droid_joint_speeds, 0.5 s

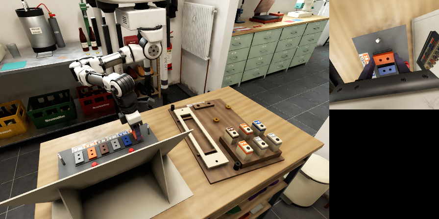R joints 99 81 -84 119 89 -95 -67, 580 -254 69, 5 9 -99, 100 -7 5, 53. Torso joints 665. Base. Camera 1094 -418 579, -69 41 -60, 51 86 -1

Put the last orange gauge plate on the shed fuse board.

[0.00, -0.02, -0.04, 0.01, -0.06, 0.02, 0.01, 0.61, 0.000, 0.000, 0.000, 0.000]
